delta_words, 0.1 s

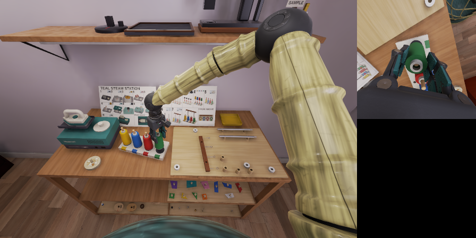R -115 587 520, 0 100 -2, -72 -2 -69, 45. Base. Camera 743, 0 66 75, 100 0 0

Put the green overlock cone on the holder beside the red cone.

R right 1 down 12 tipaway 0 close 12 B500500500
